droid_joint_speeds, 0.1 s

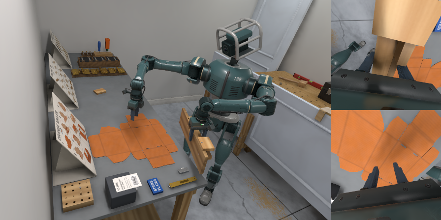R joints 95 68 -99 90 -89 86 -73, 470 -421 149, 0 -1 -100, -100 -8 0, 40. L joints 98 5 -99 72 -80 85 -79, 498 -27 180, 0 0 -100, 57 -82 0, 58. Torso joints 417. Base. Camera 1452 111 889, -81 -28 -52, -41 90 14

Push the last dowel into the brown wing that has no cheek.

[0.01, 0.03, 0.00, 0.04, -0.01, 0.00, 0.01, 0.63, 0.01, 0.01, 0.00, 0.05, 0.00, 0.00, 0.03, 0.84, 0.000, 0.014, 0.000, 0.04]
